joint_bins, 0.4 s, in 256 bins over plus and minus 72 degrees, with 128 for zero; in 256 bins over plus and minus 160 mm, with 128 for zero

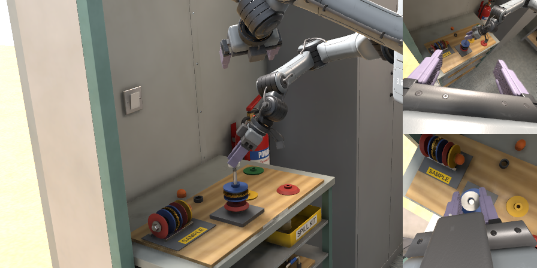R joints 55 67 -73 119 -51 -49 129, 514 -324 208, 63 -10 -77, -16 -99 0, 34. L joints 110 46 -80 85 -64 51 -110, 537 119 613, -3 -84 -54, -100 -2 9, 94. Torso joints 758. Base. Camera 773 1343 835, -9 -95 -30, -99 12 -7

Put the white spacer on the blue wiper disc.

123 127 125 124 142 126 118 0 128 128 128 128 128 128 128 255 128 128 128 128
